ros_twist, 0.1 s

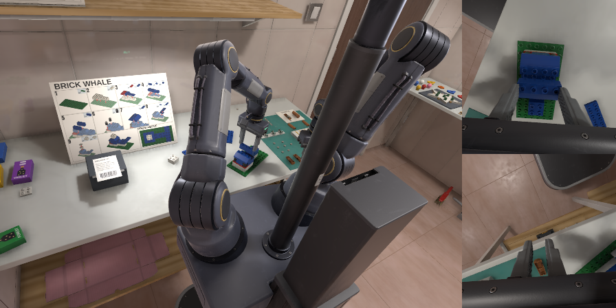R 231 -329 922, 0 0 -100, 32 95 0, 17. L 397 -164 911, 0 0 -100, 90 43 0, 56. Base. Camera -280 375 1551, 64 -44 -63, -47 -87 13

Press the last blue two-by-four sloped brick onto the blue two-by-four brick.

right_twist: {linear: {x: 0.000, y: 0.000, z: 0.000}, angular: {x: 0.00, y: 0.00, z: 0.00}}
right_gripper: {position: 0.017}
left_twist: {linear: {x: 0.000, y: 0.000, z: 0.000}, angular: {x: 0.00, y: 0.00, z: 0.00}}
left_gripper: {position: 0.043}
cmd_vel: {linear: {x: 0.000, y: 0.000}, angular: {z: 0.00}}
